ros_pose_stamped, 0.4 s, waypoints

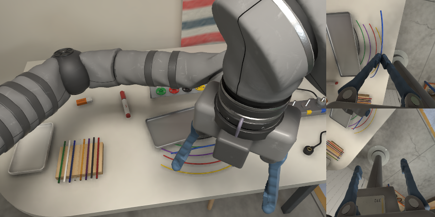R 327 -94 1165, 0 0 -100, 5 -100 0, 124. L 544 -47 949, 8 -11 -99, -80 -60 0, 0. Camera 141 -109 1510, 57 35 -74, 51 -86 -2
right_pose: {position: {x: 0.3268, y: -0.0940, z: 1.1646}, orientation: {x: -1.000, y: -0.023, z: 0.001, w: 0.001}}
right_gripper: {position: 0.1240}
left_pose: {position: {x: 0.5444, y: -0.0474, z: 0.9491}, orientation: {x: 0.893, y: -0.446, z: 0.062, w: 0.029}}
left_gripper: {position: 0.0000}

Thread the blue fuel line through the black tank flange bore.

left_pose: {position: {x: 0.6004, y: -0.0124, z: 1.0439}, orientation: {x: 0.858, y: -0.488, z: 0.139, w: 0.080}}
